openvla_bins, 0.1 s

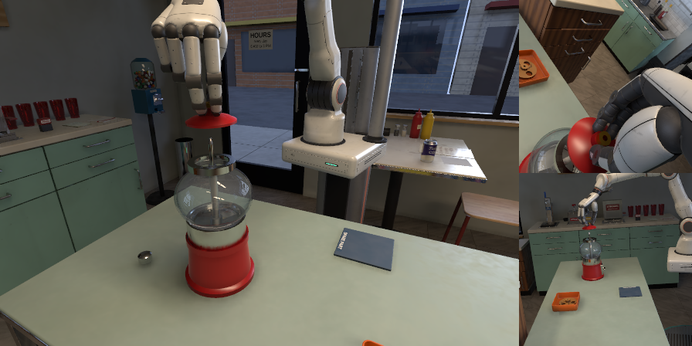R -88 -125 506, 1 93 36, 1 36 -93, 17, tips 22 47 176, 34 86 177, 8 86 178, -14 60 79, -31 59 72. Base. Camera 450, -1 -93 -38

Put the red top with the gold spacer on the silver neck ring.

128 133 130 128 128 128 5 128 128 128 128 128 128 128 128 128 128 128 128 128 128 128 128 128 128
